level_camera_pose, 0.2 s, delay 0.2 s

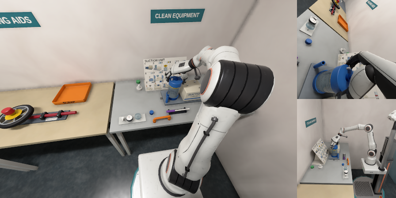R 221 491 651, 12 94 31, -93 0 37, 99, tips 21 5 177, 34 126 178, 9 126 178, -15 61 79, -31 59 72. Base. Camera 691, 0 74 68, 100 0 0
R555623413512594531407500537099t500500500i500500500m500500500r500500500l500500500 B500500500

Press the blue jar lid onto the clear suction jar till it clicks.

R555625413512594531407500537085t502537498i499481499m500481497l501500500
